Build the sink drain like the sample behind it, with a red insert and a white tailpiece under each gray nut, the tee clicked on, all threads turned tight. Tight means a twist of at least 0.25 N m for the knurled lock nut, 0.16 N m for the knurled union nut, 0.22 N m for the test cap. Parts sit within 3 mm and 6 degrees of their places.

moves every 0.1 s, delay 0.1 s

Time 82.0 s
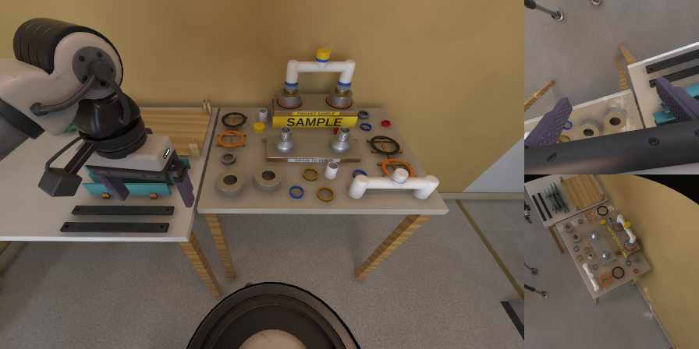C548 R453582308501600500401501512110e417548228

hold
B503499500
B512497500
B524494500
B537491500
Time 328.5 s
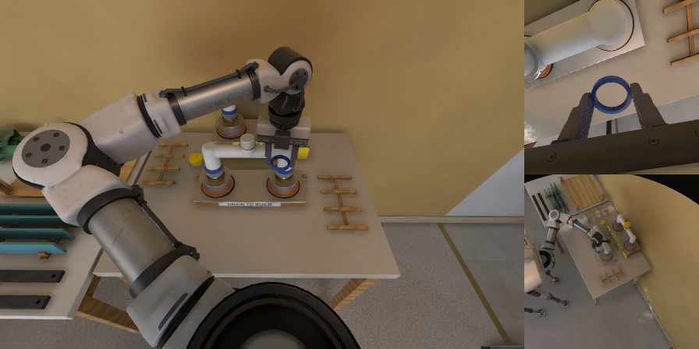C548 R510601352501600500599499486049e433556305

R466469530e501487495
R467475530e502490498
R472491527
R478507521
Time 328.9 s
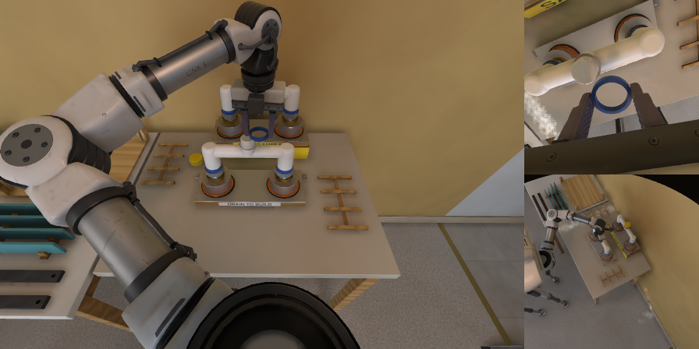C548 R496588364501600500599499486049e433552303

R487521512
R494524506
R498518502
R500509500e499501499
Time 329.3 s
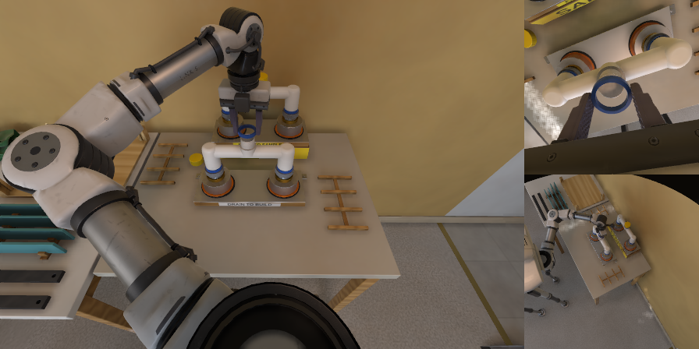C548 R490594370500600500599500486049e432556303

hold
hold
hold
R500501500
R500502500
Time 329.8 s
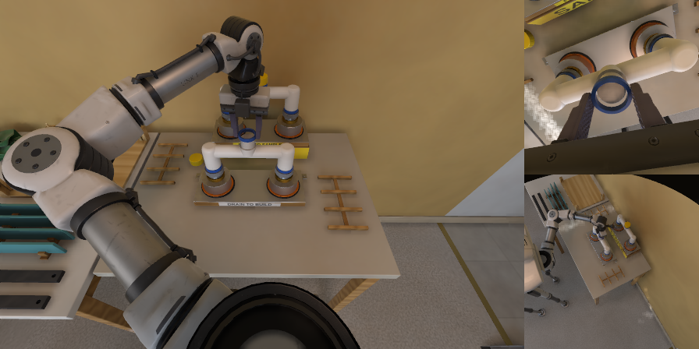C548 R490596370500600501599500486049e431556303

R500503500
hold
R500502500
R500502500
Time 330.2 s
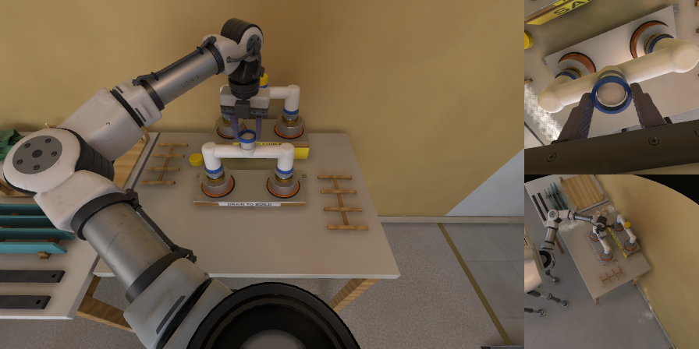C548 R490597370500600500599500486049e431557303

R500502500
R500502500
hold
hold
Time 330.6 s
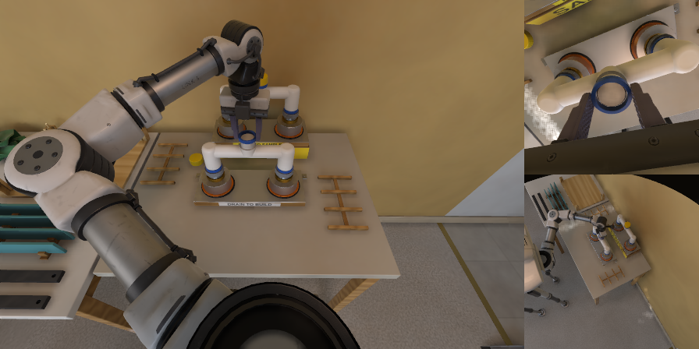C548 R490598370500600501599500486049e431557303

hold
R500505500
R500510500
R500512500
R500511500
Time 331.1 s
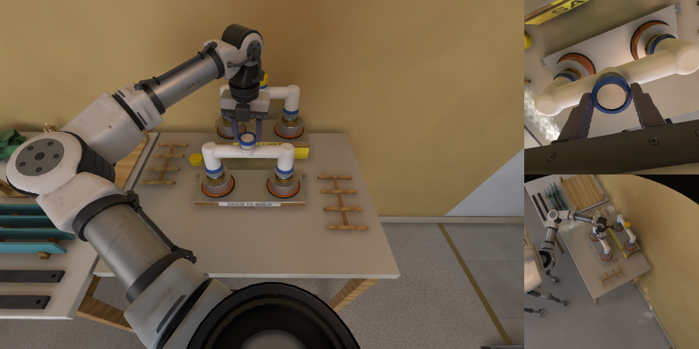C548 R490600370500600500599500486049e431559303

R500509500
R500506500500500500511
hold
hold
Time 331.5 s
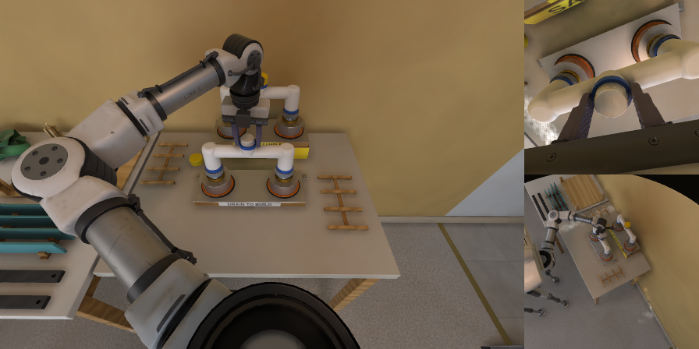C548 R490604370500600500599500486049e430561303

hold
hold
hold
R499488500500497500506e502492500
R496477502500493500500e503485499
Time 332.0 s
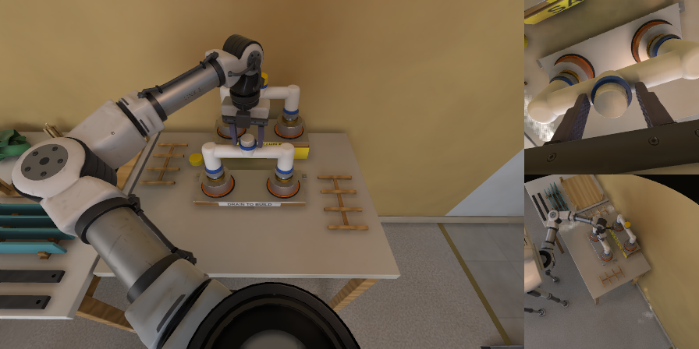C548 R490604370500600500599500486060e430561303

R487474508500488500500e503484498
R477482514500482500500e502489498
R466494521500475500500e500495498
R459505526500468500500e500499500
